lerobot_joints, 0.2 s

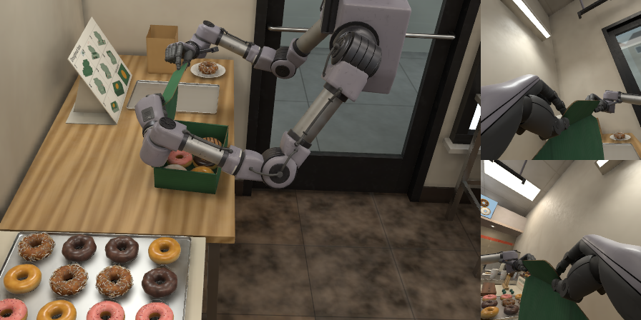R joints 26 18 84 111 -74 -47, 566 -124 1136, 0 91 -42, 44 38 81, 0, tips 16 37 123, 21 53 125, 5 44 66, -12 41 58, -27 38 54. L joints 25 19 86 112 -73 -47, 562 134 1136, 1 -91 -42, -44 37 -82, 0, tips 16 -40 123, 21 -57 125, 5 -44 66, -12 -40 59, -27 -38 54. Torso joints 559. Base. Camera 219 1504 1922, 6 -82 -57, -99 -11 5
{"right_j1.pos": 26.4, "right_j2.pos": 17.8, "right_j3.pos": 84.3, "right_j4.pos": 110.6, "right_j5.pos": -74.4, "right_j6.pos": -46.8, "right_grip.pos": 0, "right_thumb_x.pos": 16.2, "right_thumb_y.pos": 37.0, "right_thumb_z.pos": 122.9, "right_index_x.pos": 20.9, "right_index_y.pos": 53.1, "right_index_z.pos": 125.0, "right_middle_x.pos": 5.0, "right_middle_y.pos": 43.8, "right_middle_z.pos": 66.1, "right_ring_x.pos": -11.6, "right_ring_y.pos": 41.3, "right_ring_z.pos": 57.8, "right_little_x.pos": -27.2, "right_little_y.pos": 37.9, "right_little_z.pos": 53.5, "left_j1.pos": 25.1, "left_j2.pos": 19.5, "left_j3.pos": 85.8, "left_j4.pos": 112.0, "left_j5.pos": -73.1, "left_j6.pos": -46.8, "left_grip.pos": 0, "left_thumb_x.pos": 15.8, "left_thumb_y.pos": -39.9, "left_thumb_z.pos": 123.1, "left_index_x.pos": 21.3, "left_index_y.pos": -56.6, "left_index_z.pos": 125.0, "left_middle_x.pos": 5.0, "left_middle_y.pos": -44.0, "left_middle_z.pos": 65.9, "left_ring_x.pos": -11.5, "left_ring_y.pos": -40.5, "left_ring_z.pos": 58.5, "left_little_x.pos": -27.2, "left_little_y.pos": -37.7, "left_little_z.pos": 53.5, "t1.pos": 559.2, "forward.pos": 0.0, "left.pos": 0.0, "turn_left.pos": 0.0}

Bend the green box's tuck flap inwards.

{"right_j1.pos": 28.5, "right_j2.pos": 17.1, "right_j3.pos": 76.8, "right_j4.pos": 114.5, "right_j5.pos": -82.0, "right_j6.pos": -59.7, "right_grip.pos": 0, "right_thumb_x.pos": 15.5, "right_thumb_y.pos": 45.2, "right_thumb_z.pos": 120.5, "right_index_x.pos": 20.0, "right_index_y.pos": 40.1, "right_index_z.pos": 119.0, "right_middle_x.pos": 5.0, "right_middle_y.pos": 43.8, "right_middle_z.pos": 63.1, "right_ring_x.pos": -11.5, "right_ring_y.pos": 41.5, "right_ring_z.pos": 56.3, "right_little_x.pos": -27.2, "right_little_y.pos": 38.9, "right_little_z.pos": 51.5, "left_j1.pos": 26.9, "left_j2.pos": 18.7, "left_j3.pos": 78.9, "left_j4.pos": 115.6, "left_j5.pos": -80.2, "left_j6.pos": -59.5, "left_grip.pos": 0, "left_thumb_x.pos": 15.8, "left_thumb_y.pos": -49.9, "left_thumb_z.pos": 120.1, "left_index_x.pos": 20.4, "left_index_y.pos": -44.7, "left_index_z.pos": 120.4, "left_middle_x.pos": 5.0, "left_middle_y.pos": -44.0, "left_middle_z.pos": 62.9, "left_ring_x.pos": -11.4, "left_ring_y.pos": -41.2, "left_ring_z.pos": 57.2, "left_little_x.pos": -27.2, "left_little_y.pos": -38.7, "left_little_z.pos": 51.5, "t1.pos": 558.9, "forward.pos": -0.1, "left.pos": 0.2, "turn_left.pos": 0.0}
